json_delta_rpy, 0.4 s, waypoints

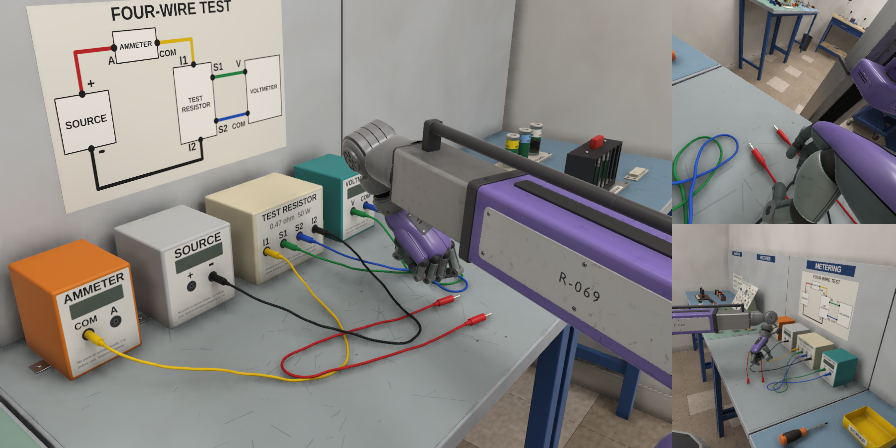R 418 -445 68, 13 -29 -95, -92 32 -23, 18, tips 17 22 104, 17 74 105, 6 37 87, -8 32 78, -18 32 70. Base. Camera 304 426 532, 26 -88 -40, -96 -28 0

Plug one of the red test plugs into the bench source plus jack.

{"arm": {"position": {"x": -23.5, "y": -7.8, "z": -21.1}, "rotation": {"roll": 1.9, "pitch": 2.2, "yaw": -4.0}, "thumb": {"thumb_x": -0.1, "thumb_y": -0.2, "thumb_z": 0.0}, "index": {"index_x": 0.0, "index_y": -0.1, "index_z": -0.1}, "middle": {"middle_x": 0.0, "middle_y": 0.2, "middle_z": 0.1}, "ring": {"ring_x": 0.0, "ring_y": -0.1, "ring_z": -0.4}, "little": {"little_x": 0.0, "little_y": 0.6, "little_z": 0.9}}, "base": {"forward": 0.1, "left": 0.0, "turn_left": 0.0}}
